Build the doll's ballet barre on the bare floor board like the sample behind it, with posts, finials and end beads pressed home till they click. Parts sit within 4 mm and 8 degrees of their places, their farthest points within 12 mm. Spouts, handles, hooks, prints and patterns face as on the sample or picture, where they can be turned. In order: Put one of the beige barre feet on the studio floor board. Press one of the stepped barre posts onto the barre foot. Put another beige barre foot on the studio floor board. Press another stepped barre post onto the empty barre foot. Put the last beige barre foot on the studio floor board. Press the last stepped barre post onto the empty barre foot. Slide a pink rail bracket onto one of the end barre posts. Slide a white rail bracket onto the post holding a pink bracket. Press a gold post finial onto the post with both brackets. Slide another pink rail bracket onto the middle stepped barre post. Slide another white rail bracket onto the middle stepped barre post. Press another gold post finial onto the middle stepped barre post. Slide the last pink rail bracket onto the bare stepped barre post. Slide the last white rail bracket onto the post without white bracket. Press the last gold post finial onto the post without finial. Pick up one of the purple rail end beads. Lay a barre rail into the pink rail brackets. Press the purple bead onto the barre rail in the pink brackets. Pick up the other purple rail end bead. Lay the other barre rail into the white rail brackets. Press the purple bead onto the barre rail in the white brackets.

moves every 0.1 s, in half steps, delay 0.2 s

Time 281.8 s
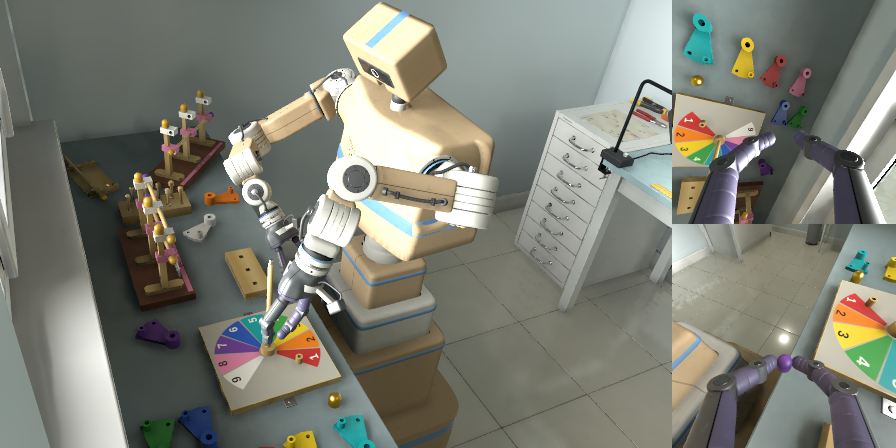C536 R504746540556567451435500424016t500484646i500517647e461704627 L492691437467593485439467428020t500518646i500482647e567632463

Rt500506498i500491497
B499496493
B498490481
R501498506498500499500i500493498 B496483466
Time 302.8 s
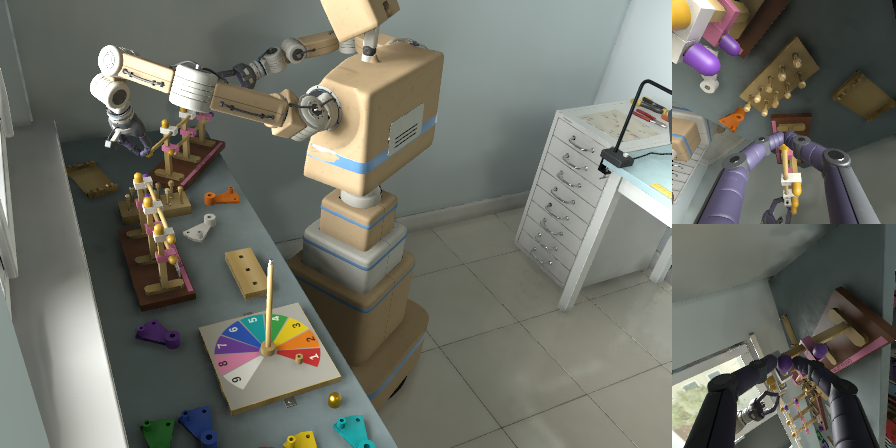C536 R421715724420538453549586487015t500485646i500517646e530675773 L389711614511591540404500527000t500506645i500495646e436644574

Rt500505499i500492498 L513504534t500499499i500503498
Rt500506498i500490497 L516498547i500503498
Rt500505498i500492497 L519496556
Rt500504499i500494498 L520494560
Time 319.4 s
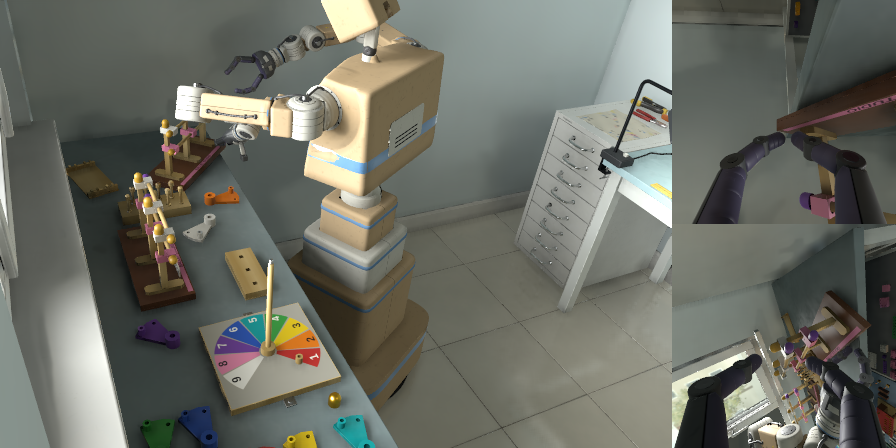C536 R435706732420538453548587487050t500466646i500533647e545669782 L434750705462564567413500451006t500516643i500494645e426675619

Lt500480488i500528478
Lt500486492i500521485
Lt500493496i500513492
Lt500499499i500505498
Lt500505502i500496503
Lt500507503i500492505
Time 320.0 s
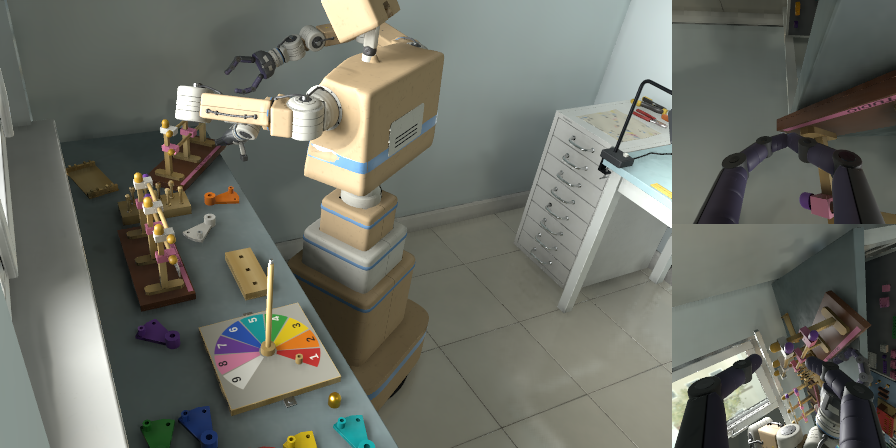C536 R435706732420538453548587487050t500466646i500533647e545669782 L434750705462564567413500451000t500510641i500499641e426675619

hold
Lt500494498i500508496
Lt500478489i500529479
Lt500468481i500541464
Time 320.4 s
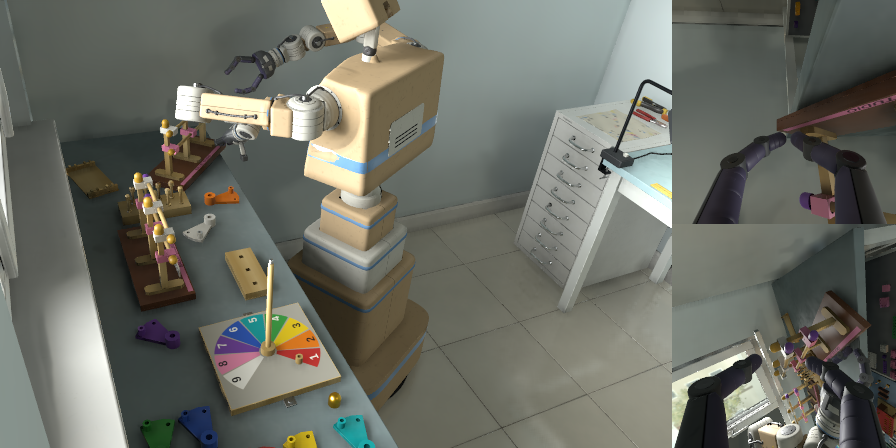C536 R435706732420538453548587487050t500466646i500533647e545669782 L434750705462564567413500451007t500517644i500494645e426675619

Lt500474484i500534471
Lt500481489i500526480
Lt500487493i500519487
Lt500494497i500511494
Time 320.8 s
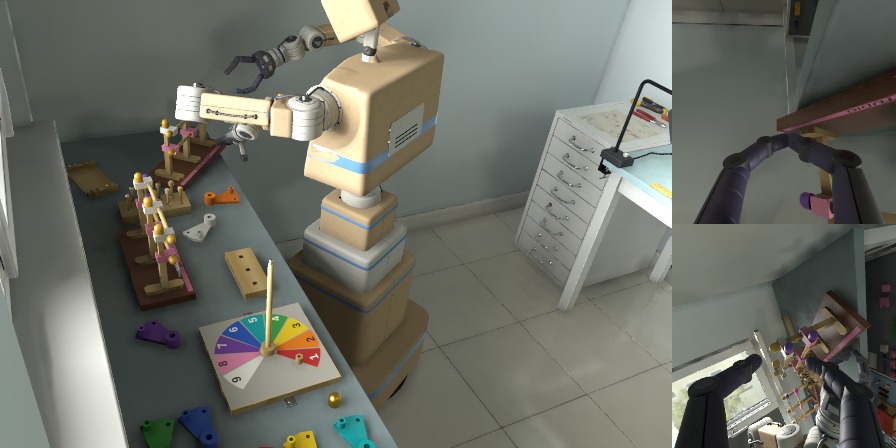C536 R435706732420538453548587487050t500466646i500533647e545669782 L434750705462564567413500451000t500510641i500499642e426675619

Lt500501500i500502499
Lt500507503i500493504
hold
Lt500503501i500496502
Lt500486493i500518488
Lt500473484i500536472
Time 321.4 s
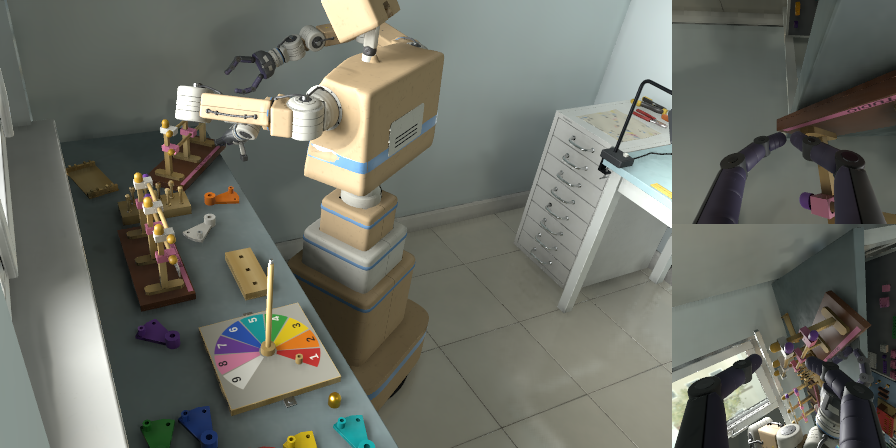C536 R435706732420538453548587487050t500466646i500533647e545669782 L434750705462564567413500451005t500516644i500494645e426675619

Lt500470482i500538467
Lt500478487i500530476
Lt500484491i500523484
Lt500491495i500516491
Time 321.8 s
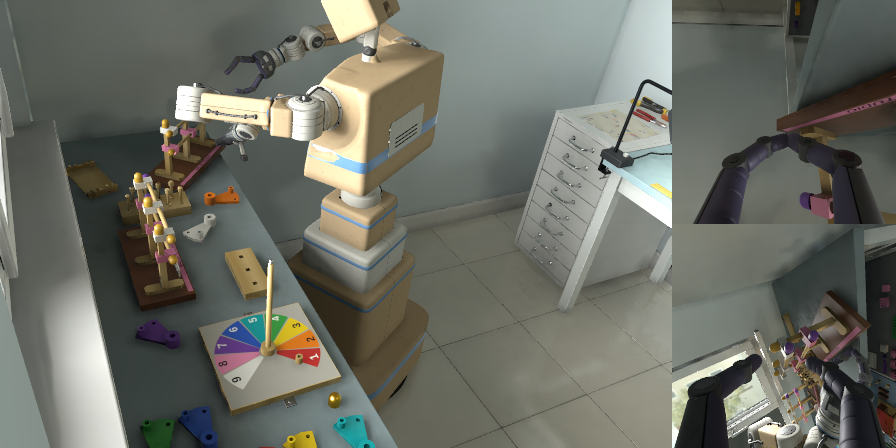C536 R435706732420538453548587487050t500466646i500533647e545669782 L434750705462564567413500451000t500510641i500499642e426675619

Lt500497499i500507497
Lt500503501i500498502
Lt500507502i500493504
Lt500506502
Lt500499500i500502499
Lt500482492i500523485
Lt500470483i500538469
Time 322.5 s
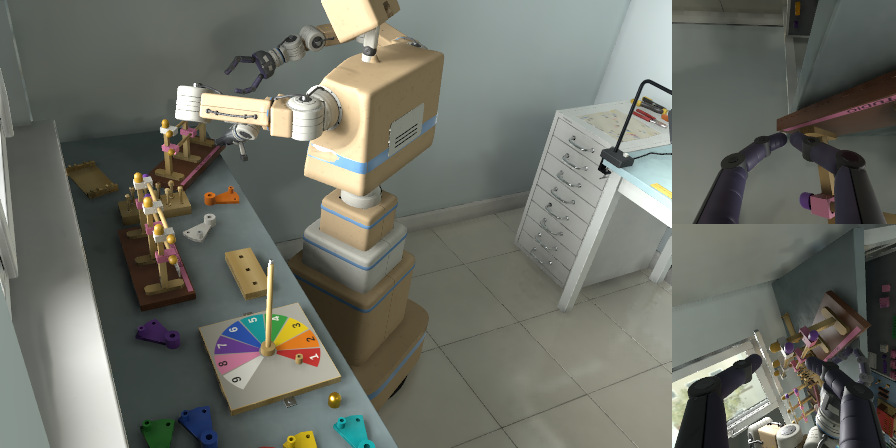C536 R435706732420538453548587487050t500466646i500533647e545669782 L434750705462564567413500451005t500516643i500495645e426675619

Lt500472483i500535469
Lt500479488i500528478
Lt500486492i500521485
Lt500492496i500513492
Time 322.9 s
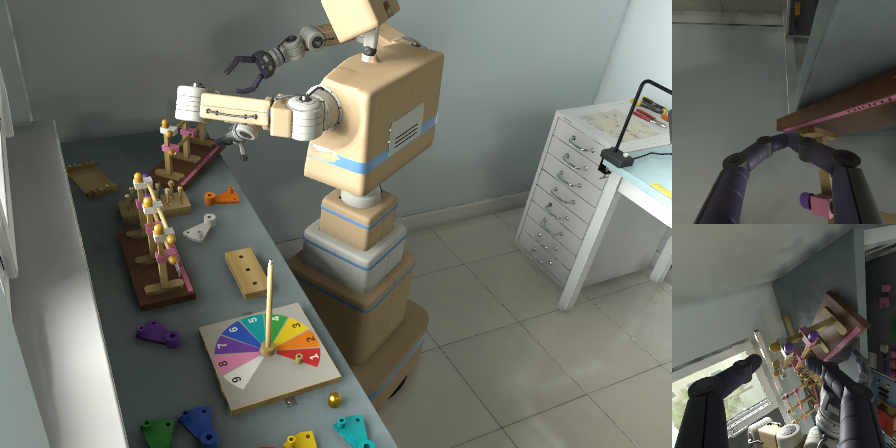C536 R435706732420538453548587487050t500466646i500533647e545669782 L434750705462564567413500451000t500510642i500499642e426675619

Lt500499499i500505498
Lt500505502i500495503
Lt500507502i500493504
hold
Lt500493496i500510494
Lt500477488i500530478
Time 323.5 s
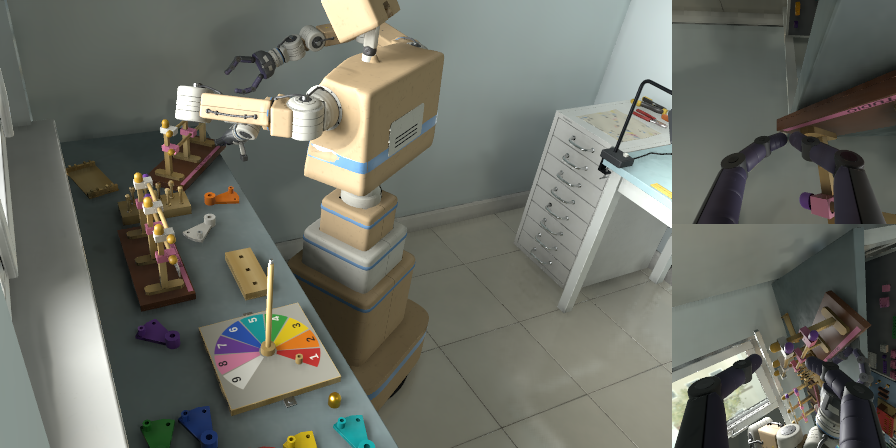C536 R435706732420538453548587487050t500466646i500533647e545669782 L434750705462564567413500451004t500515643i500495645e426675619

Lt500468481i500540465
Lt500475485i500533472
Lt500482490i500526481
Lt500488494i500519488
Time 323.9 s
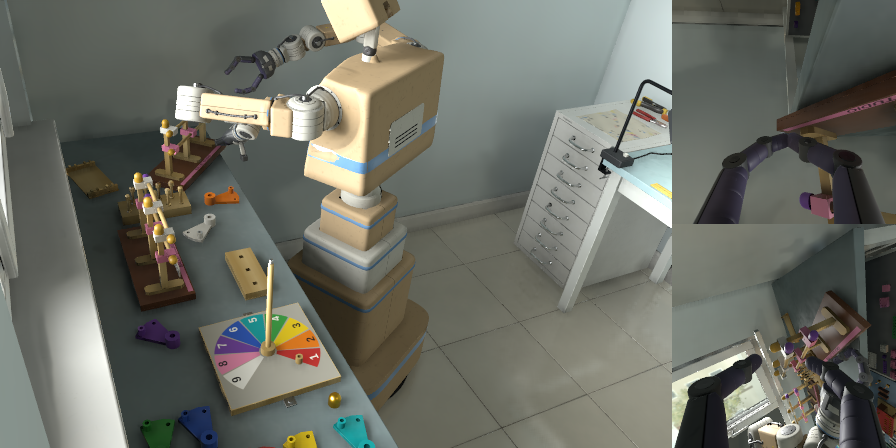C536 R435706732420538453548587487050t500466646i500533647e545669782 L434750705462564567413500451000t500510641i500499642e426675619

Lt500495497i500511494
Lt500501500i500502499
Lt500507503i500493504
hold
Lt500505502
Lt500491496i500512493
Lt500477488i500531478
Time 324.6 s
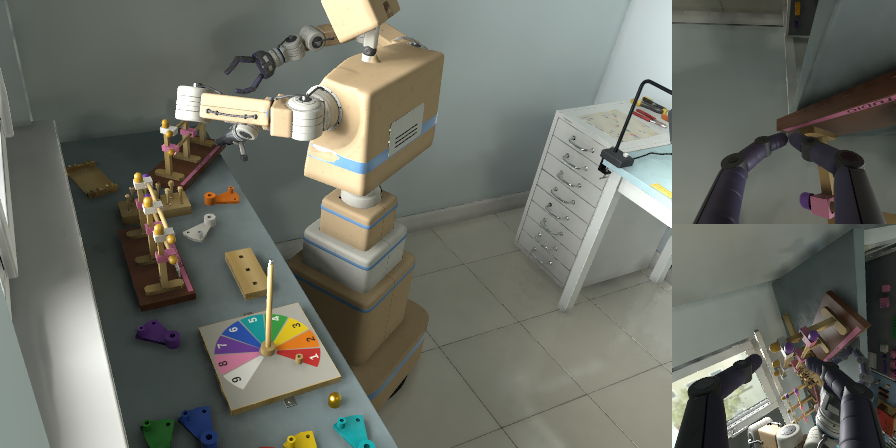C536 R435706732420538453548587487050t500466646i500533647e545669782 L434750705462564567413500451006t500516644i500494645e426675619

Lt500468481i500540465
Lt500475484i500533472
Lt500482489i500526481
Lt500488493i500519488
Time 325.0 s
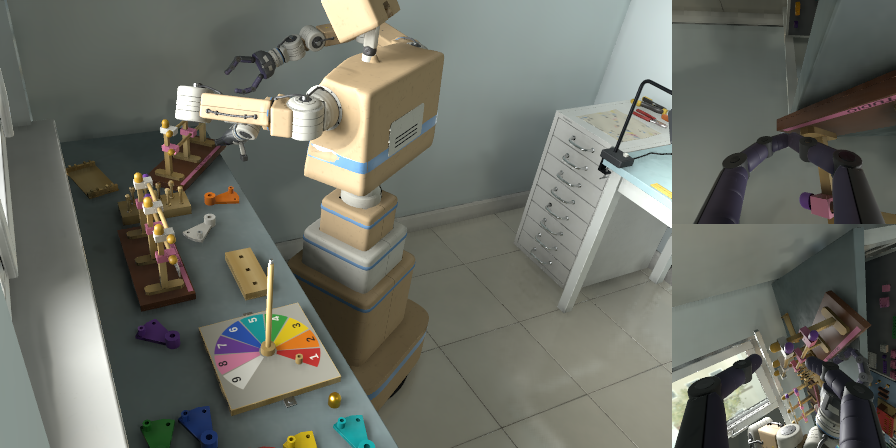C536 R435706732420538453548587487050t500466646i500533647e545669782 L434750705462564567413500451000t500510641i500500641e426675619

Lt500495497i500511494
Lt500501500i500502500
L501498498t500507502i500492504
L502508501t500506502
L502518504
L502524507t500490496i500513492
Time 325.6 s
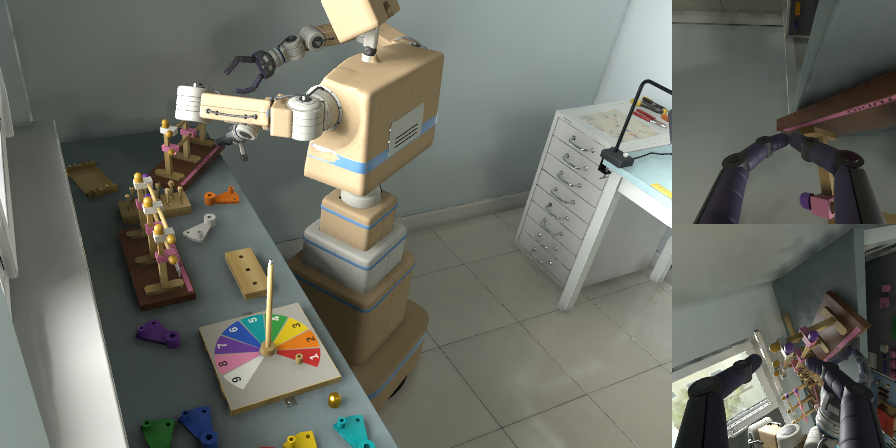C536 R435706732420538453548587487050t500466646i500533647e545669782 L434750705462564567413500451004t500516643i500495644e426676619

L499522507503502500500t500475488i500532477
L495518506t500468481i500541465
L491512505t500476485i500532473
L491506505500498500500t500482490i500525482
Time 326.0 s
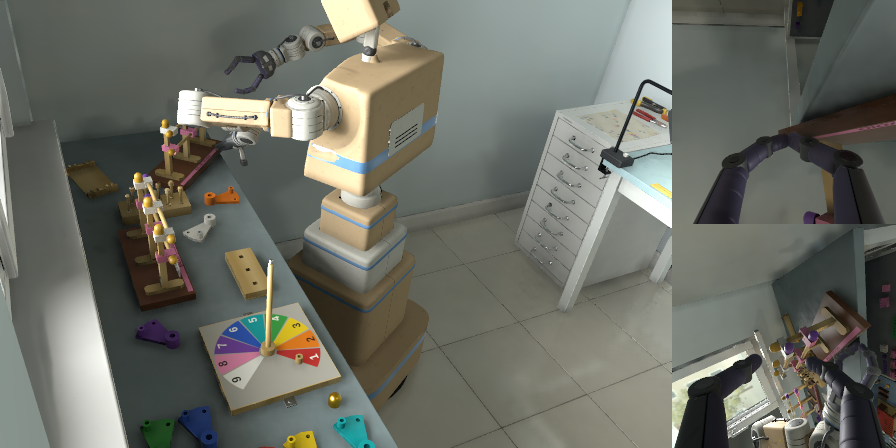C536 R435706732420538453548587487050t500466646i500533647e545669782 L433756707463564567412500452000t500510641i500500641e427680619

L489500504500494500500t500489494i500518489
L484498507500490500500t500495497i500510495e505498517
L476496511500486500500t500502500i500501500
L466496513500482500500t500508503i500493504
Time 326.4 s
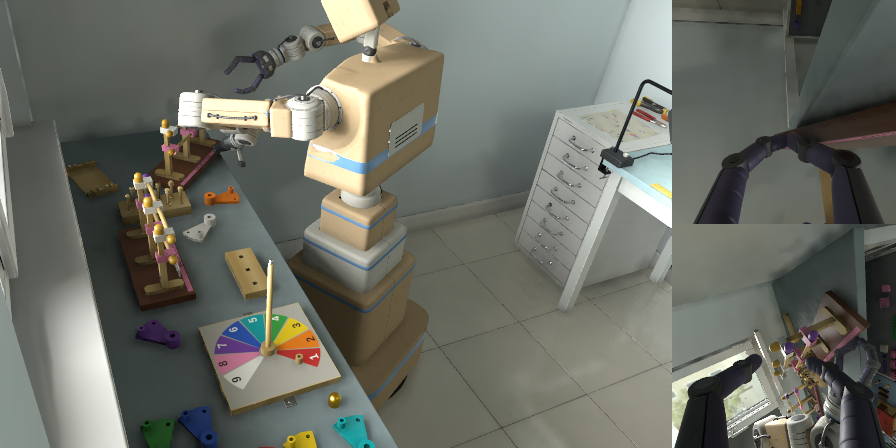C536 R436706732420538454548587487050t500466646i500533647e545669782 L431757708461564566414500449000t500509641i500499642e427681620

L460498514500480500500
L457496514500480500500t500503501i500501500
R503496497 L457496514500478500500t500488494i500522485
L457496512500478500500t500476486i500538469
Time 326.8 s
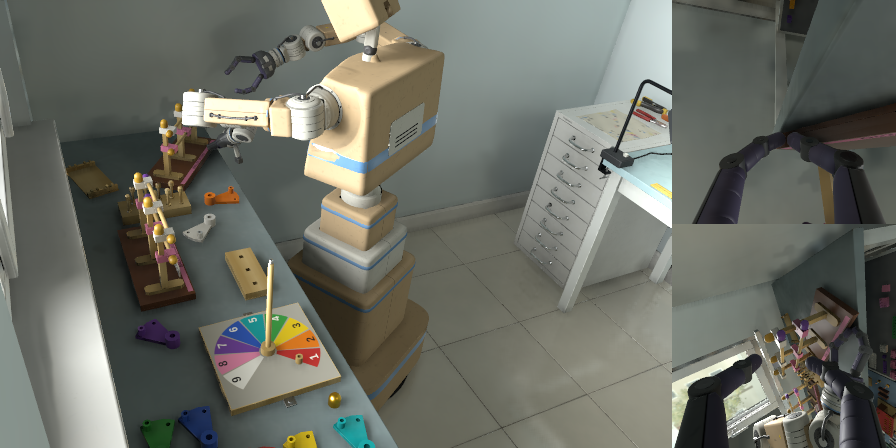C536 R436706732420538453548587487050t500466646i500533647e545669782 L423757712452564560422501437002t500512642i500493645e429682625

L457496512502478501500t500476485i500536469
L457496512500478503500t500482489i500530477
L456496513499478502500t500489494i500523485e513508531
L456496510500480500500t500495497i500515491e515502533
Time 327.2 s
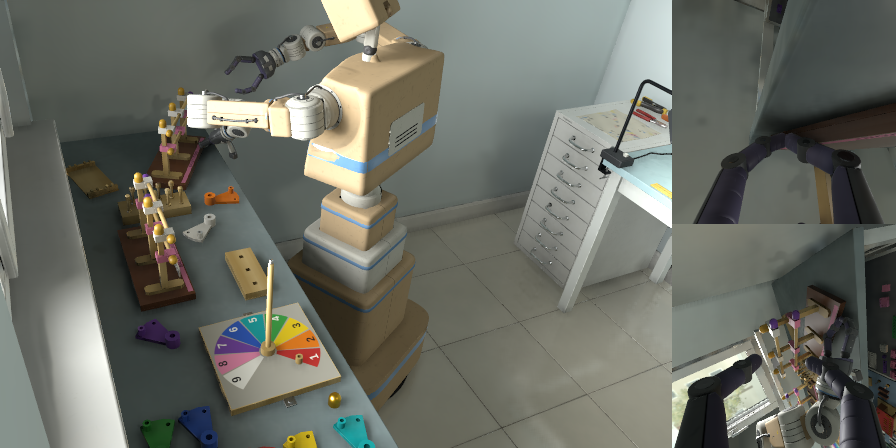C536 R436706732420538454548587487050t500466646i500533647e545669782 L413757715443564551433500426000t500507639i500498642e432685630

L457496509500480500500t500502501i500506497
L455496507500478500500t500508503i500498502
L454496506500478500500t500509504i500494504
L453498503502480501500i500495503
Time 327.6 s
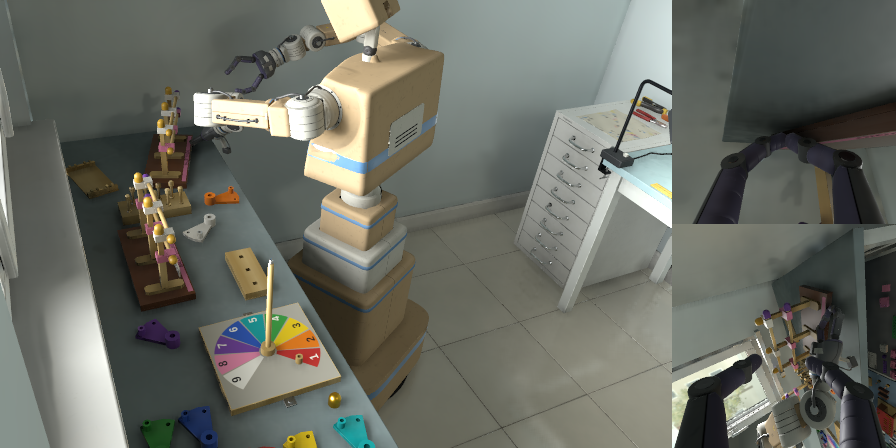C536 R436706732420538453548587487050t500466646i500533647e545669782 L403757717436564542446500416000t500510640i500497643e435687637

L453498503500480503500t500495499i500513493
L459498503500482500500t500481490i500532476
L466496501500484500500t500472483i500540465
L473496499500488500500t500477486i500534471
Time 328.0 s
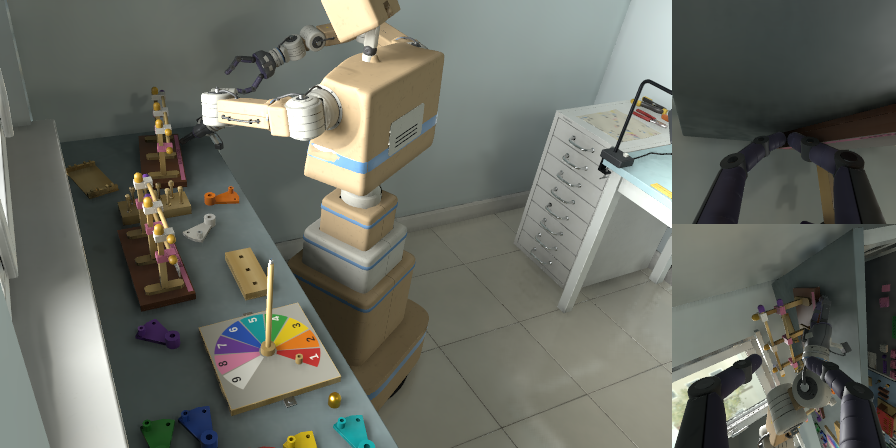C536 R436706732420538454548587487050t500466646i500533647e545669782 L394757718430564532459500409000t500509641i500498643e439688643

L481496498502492501500t500484491i500527480
L491496498t500491495i500520487
Lt500497499i500511494
L500496497500500500500t500504501i500502499
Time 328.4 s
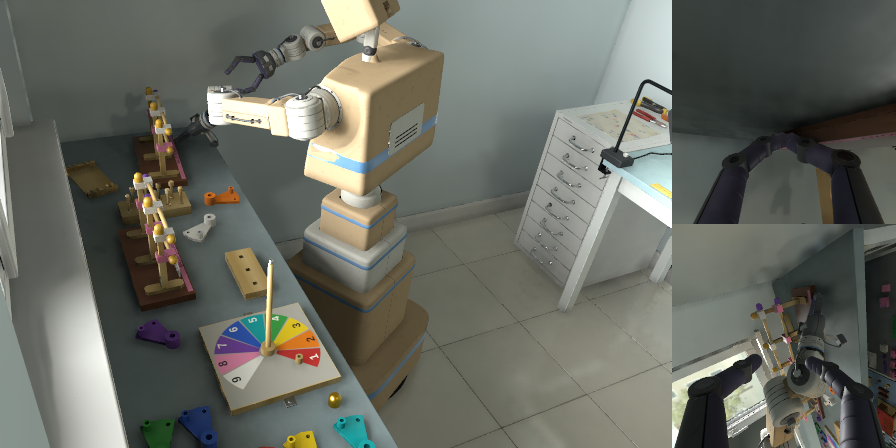C536 R436706732420538453548587487050t500466646i500533647e545669782 L389757718428564527465500406000t500508640i500498642e441689646

Lt500509503i500494503
hold
Lt500502501i500503499
Lt500487494i500524484
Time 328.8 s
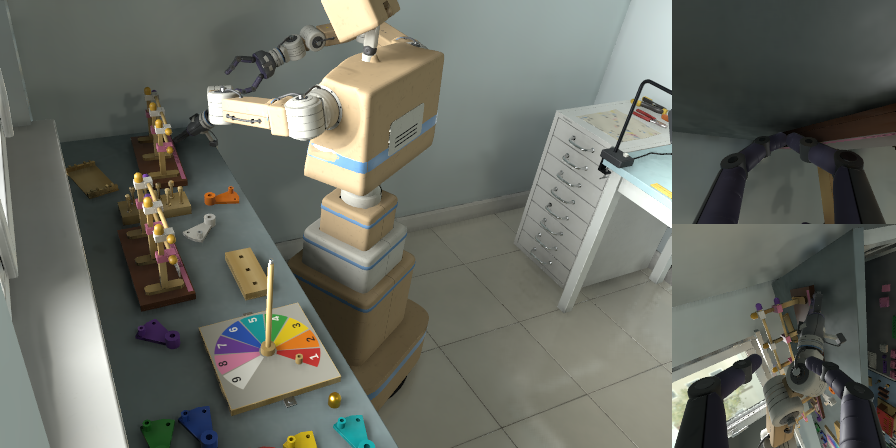C536 R436706732420538453548587487050t500466646i500533647e545669782 L389757719428564527465500406001t500511641i500494645e442689646

Lt500475485i500539468
Lt500475484i500535469
Lt500482489i500528478
Lt500488493i500521485
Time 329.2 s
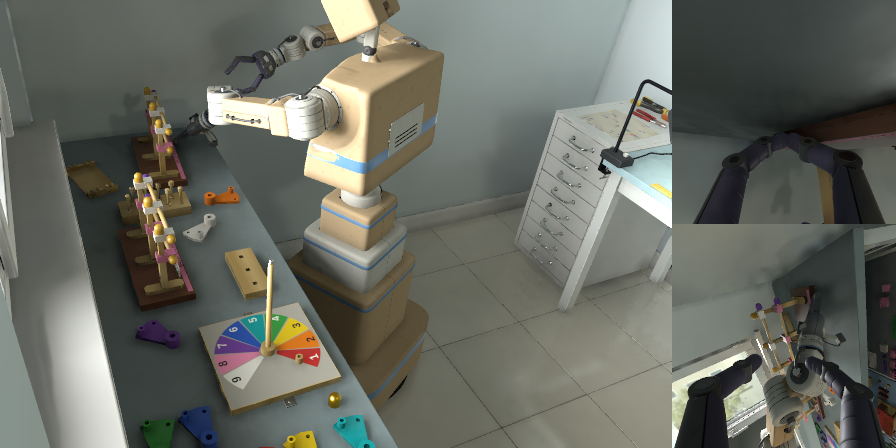C536 R436706732420538453548587487050t500466646i500533647e545669782 L389757718428564527465500406000t500509640i500499642e442689646

Lt500495497i500513492
Lt500501500i500504498
Lt500506503i500495503
Lt500507503i500493504
hold
Lt500492497i500514492
Lt500479489i500533475
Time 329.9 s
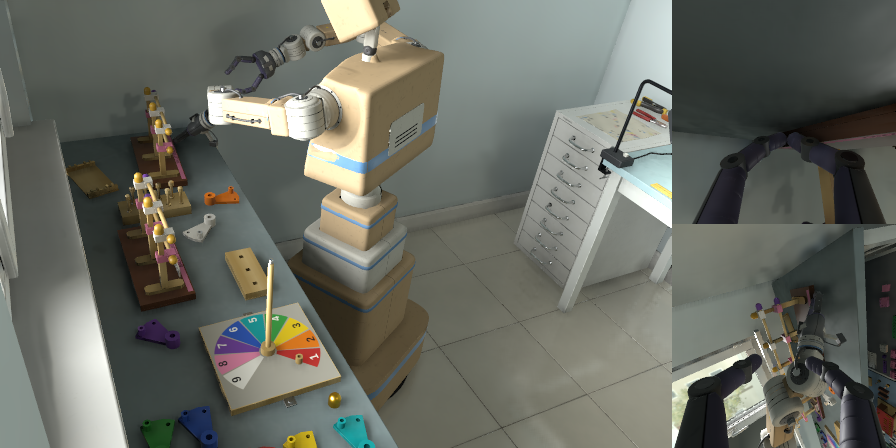C536 R436706732420538453548587487050t500466646i500533647e545669782 L389757719428564527465500406002t500512641i500494645e442689646

Lt500472483i500540465
Lt500477487i500533473
Lt500484491i500526481
Lt500491495i500518489
Lt500497498i500510495
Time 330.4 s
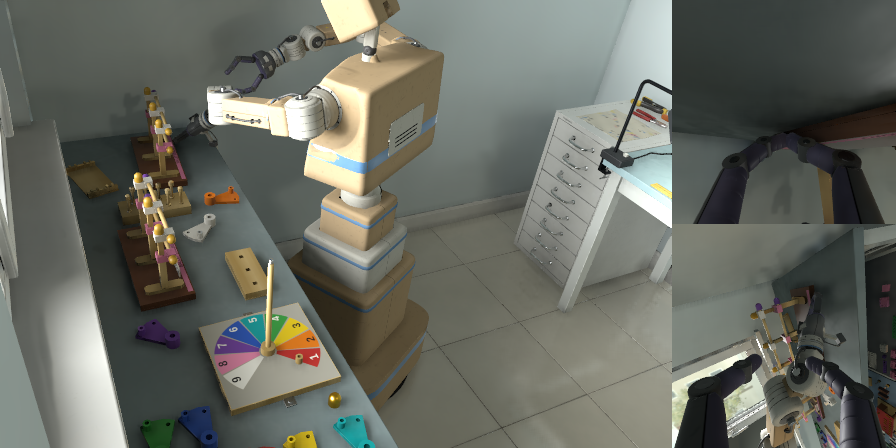C536 R436706732420538453548587487050t500466646i500533647e545669782 L389757718428564527465500406000t500509640i500499642e442689646

Lt500503501i500501500
Lt500508503i500493504
hold
Lt500501500i500503498
Lt500486493i500524483
Lt500474485i500539467
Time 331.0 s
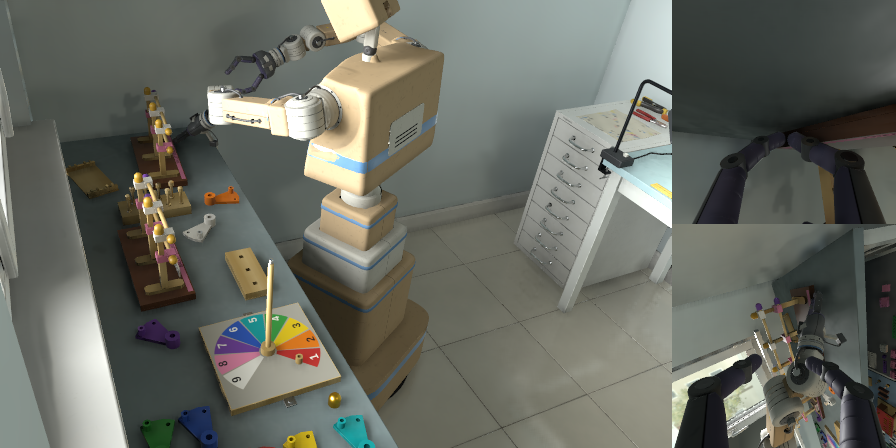C536 R436706732420538453548587487050t500466646i500533647e545669782 L389757719428564527465500406003t500513642i500493646e442689646

Lt500477486i500532473
Lt500484491i500525482
Lt500491495i500517489
Lt500497498i500509495
Lt500503501i500500501
Lt500508503i500493504
Lt500507503
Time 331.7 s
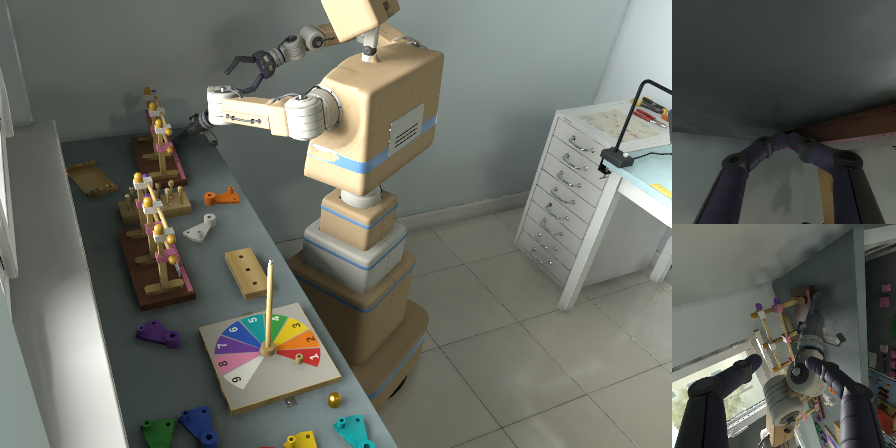C536 R436706732420538453548587487050t500466646i500533647e545669782 L389757718428564527465500406000t500510640i500499642e442689646

Lt500500501i500502499
Lt500486493i500524484
Lt500474484i500539467
Lt500477485i500533472
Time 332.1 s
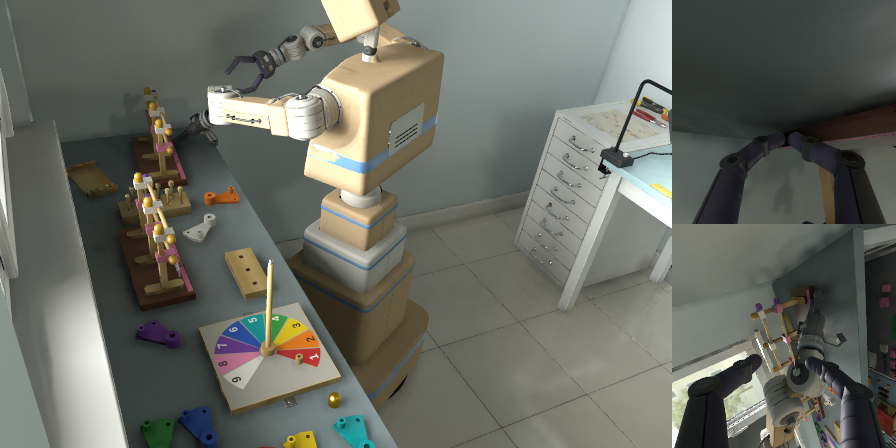C536 R436706732420538453548587487050t500466646i500533647e545669782 L389757719428564527465500406000t500511641i500498643e442689646

Lt500484491i500525482
Lt500490495i500517489
Lt500497499i500509496
Lt500503502i500500501
Lt500508503i500493504
hold
Lt500501500i500502499
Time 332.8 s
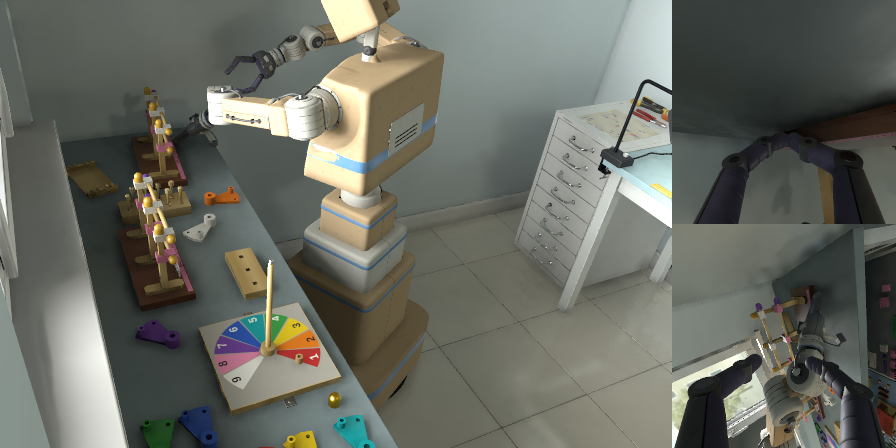C536 R436706732420538453548587487050t500466646i500533647e545669782 L389757719428564527465500406000t500511641i500498643e442689646

Lt500486493i500524484
Lt500474485i500539467
Lt500475485
Lt500482490i500527480
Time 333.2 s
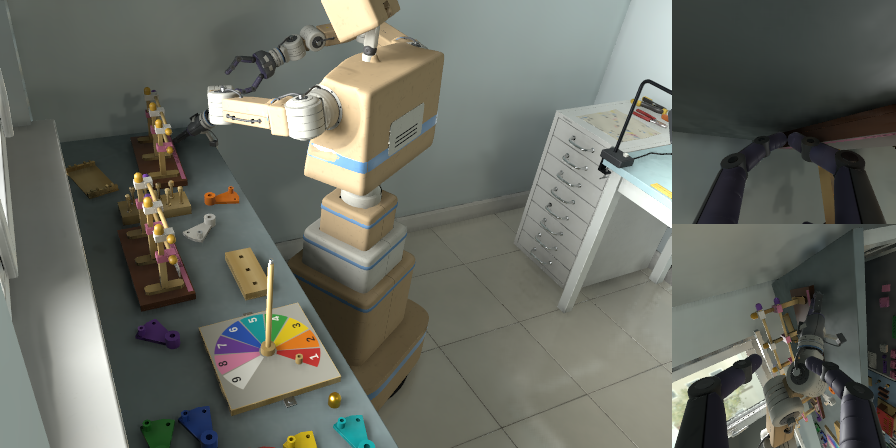C536 R436706732420538453548587487050t500466646i500533647e545669782 L389757719428564527465500406000t500511641i500498643e442689646

Lt500489494i500519487
Lt500495497i500511493
Lt500502500i500502499
Lt500508503i500494504
Li500493504
Lt500505502i500496502
Lt500490495i500519488
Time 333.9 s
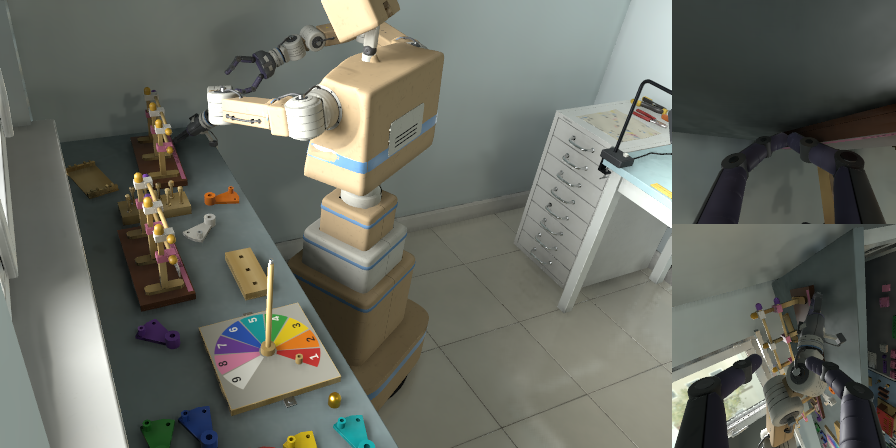C536 R436706732420538453548587487050t500466646i500533647e545669782 L389757719428564527465500406000t500512641i500496644e442689646

Lt500477487i500536471
Lt500472484i500539467
Lt500480490i500529478
Lt500487493i500522485
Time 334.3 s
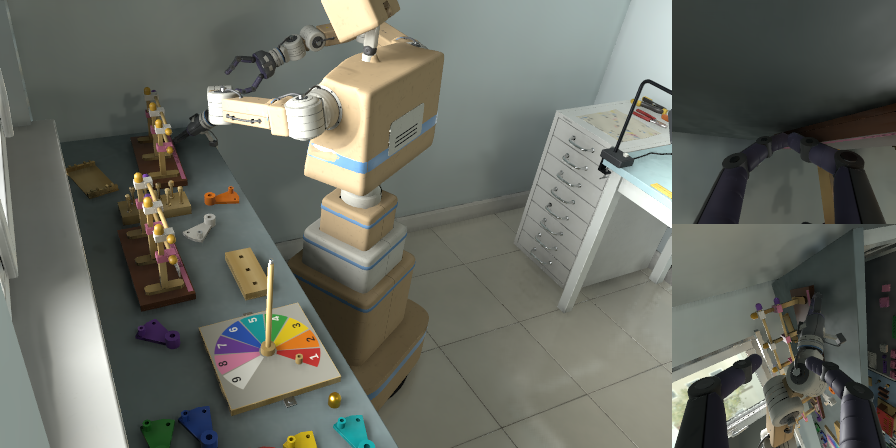C536 R436706732420538453548587487050t500466646i500533647e545669782 L389757719428564527465500406000t500510640i500500642e442689646

Lt500493497i500514492
Lt500499500i500506497
Lt500506502i500496502
Lt500507502i500494503
Lt500507502
Lt500499500i500505498
Lt500485493i500526483
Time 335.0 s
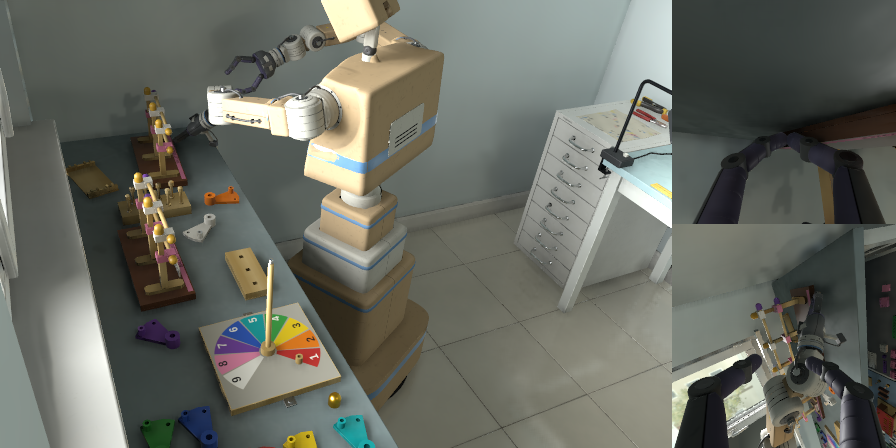C536 R436706732420538453548587487050t500466646i500533647e545669782 L389757719428564527465500406000t500512641i500496644e442689646

Lt500473485i500540467
Lt500476486i500534472
Lt500483491i500526481
Lt500490494i500519488
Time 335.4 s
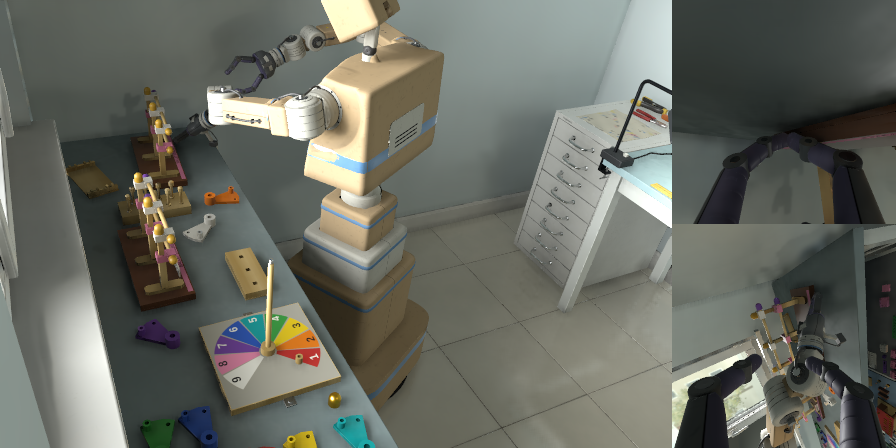C536 R436706732420538453548587487050t500466646i500533647e545669782 L389757718428564527465500406000t500509641i500499642e442689646

Lt500496498i500510494
Lt500503501i500501500
Lt500507502i500493503
Lt500507502
Lt500506502
Lt500492497i500516491
L506494492t500479489i500534475
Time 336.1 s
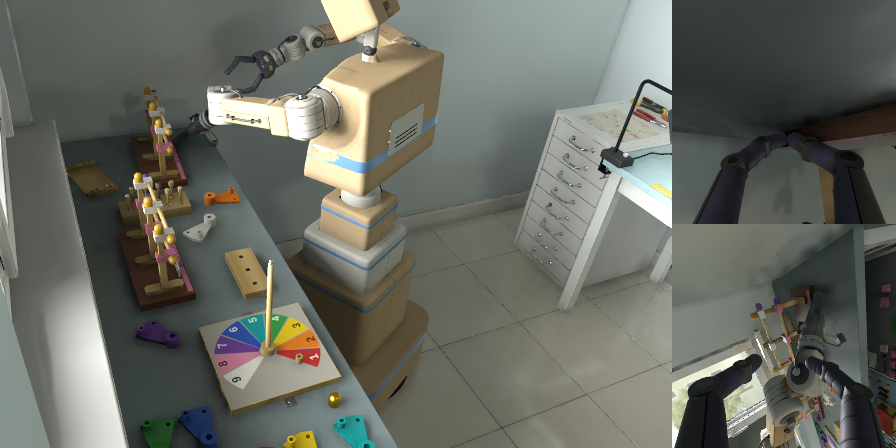C536 R436706732420538453548587487050t500466646i500533647e545669782 L389757719428564527465500406001t500512641i500494645e442689646

L519488492t500475485i500540465
L532478492t500480488i500530475
L540470492t500499498i500505494
L541460487t500521504i500474505
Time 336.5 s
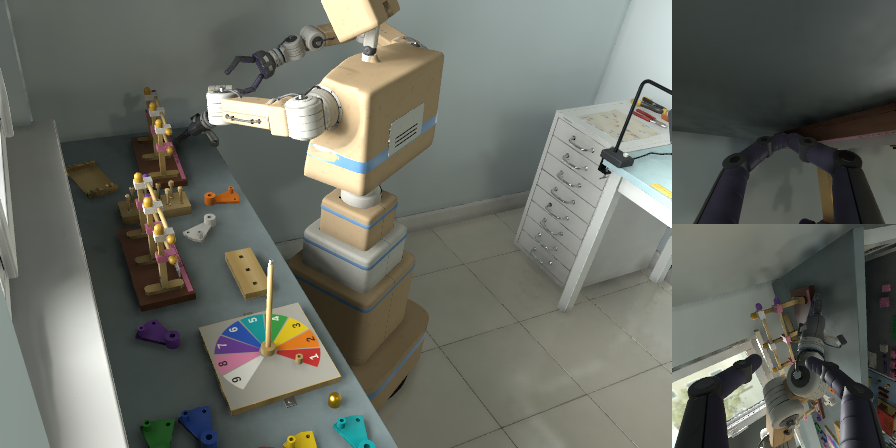C536 R436706732420538453548587487050t500466646i500533647e545669782 L391756718428564527465500406000t500509641i500499642e441689645

L538452485t500528505i500464506
L534448484e496482502
L532446482t500511501i500481502
L531448484t500501500i500494500
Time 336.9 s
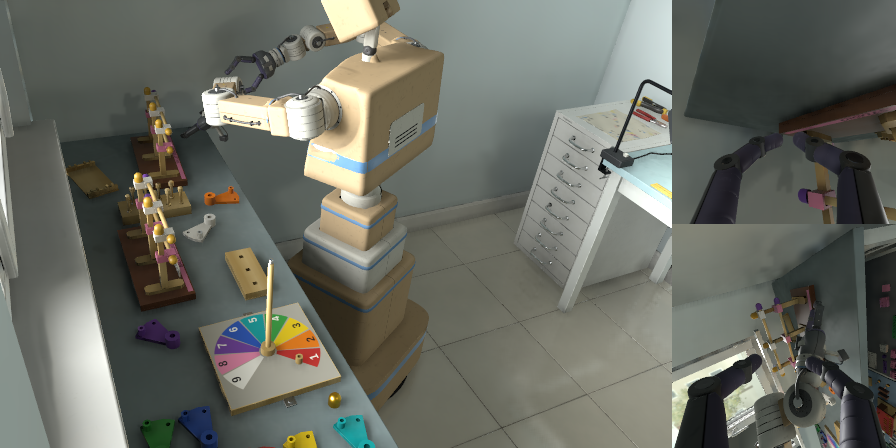C536 R436706732420538453548587487050t500466646i500533647e545669782 L399748716428564528464501407024t500525644i500484645e439687643

L527456486i500500499
L528462494500500500500t500498501i500502500e509450523
L525464492t500498501e510416526
L520466485497498500500i500502500e512416523
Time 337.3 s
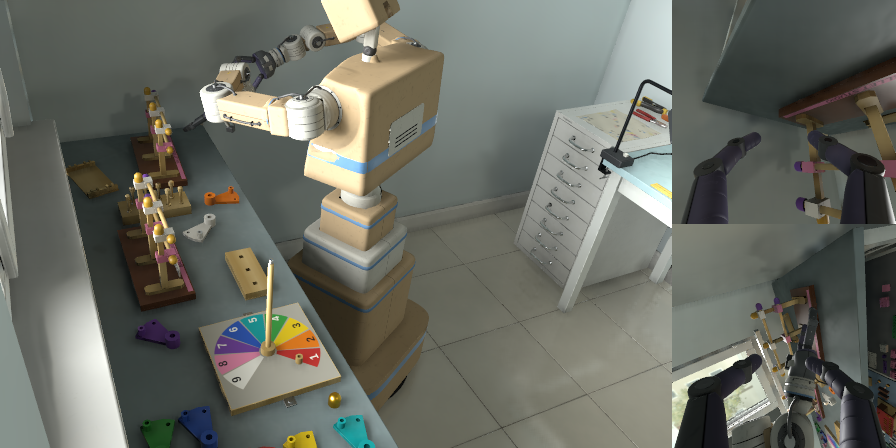C536 R436706732420538453548587487050t500466646i500533647e545669782 L405738713428564528464501407053t500535645i500465647e438684643

L514476486t500498500e511446514
Le505476507
L503496497i500501500
hold
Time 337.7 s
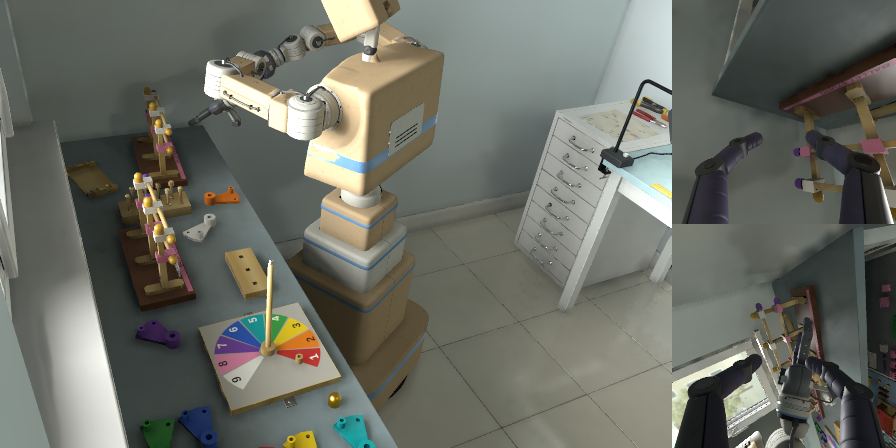C536 R436706732420538453548587487050t500466646i500533647e545669782 L409732711428563528464500407049t500533646i500467647e440668648

Lt500499500i500501500
Li500501499
hold
Li500501500
hold
L502498494
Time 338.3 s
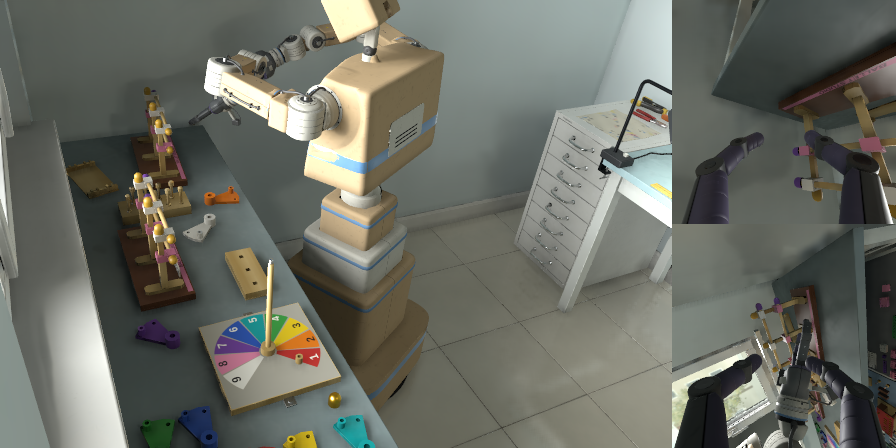C536 R436706732420538453548587487050t500466646i500533647e545669782 L409732711428564527465500406046t500532646i500469646e440668648

hold
hold
hold
hold
hold
